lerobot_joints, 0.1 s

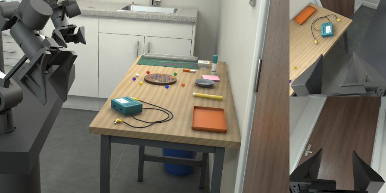R joints -30 -55 142 41 96 -11, 227 -427 201, 62 -49 -61, 46 86 -21, 75. L joints -15 -63 148 73 47 113, 198 186 208, 44 -59 -67, -84 -53 -9, 75. Camera 405 -1341 531, 4 94 -33, 100 -3 5
{"right_j1.pos": -30.1, "right_j2.pos": -55.4, "right_j3.pos": 142.1, "right_j4.pos": 41.3, "right_j5.pos": 96.1, "right_j6.pos": -10.8, "right_grip.pos": 100, "left_j1.pos": -15.4, "left_j2.pos": -63.2, "left_j3.pos": 148.4, "left_j4.pos": 72.8, "left_j5.pos": 46.6, "left_j6.pos": 113.1, "left_grip.pos": 100}

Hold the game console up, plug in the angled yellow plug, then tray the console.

{"right_j1.pos": -30.1, "right_j2.pos": -55.4, "right_j3.pos": 142.1, "right_j4.pos": 41.3, "right_j5.pos": 96.1, "right_j6.pos": -10.8, "right_grip.pos": 100, "left_j1.pos": -5.8, "left_j2.pos": -59.2, "left_j3.pos": 148.8, "left_j4.pos": 63.5, "left_j5.pos": 50.6, "left_j6.pos": 114.8, "left_grip.pos": 100}
